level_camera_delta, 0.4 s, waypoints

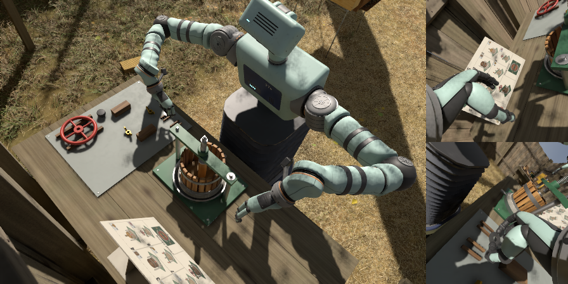R -109 990 791, 0 100 0, 67 0 -74, 13, tips 14 20 91, 14 56 92, 5 37 56. L 172 783 296, 0 100 0, 95 0 31, 66, tips 13 0 105, 17 -79 106, 4 -79 105. Base. Camera 1042, 7 83 55, 100 -8 0

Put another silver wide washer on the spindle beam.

R516419447500518500487t500504498i501494497m500501498 L500500499500500500500t500500500i500500500m500500500 B500500500
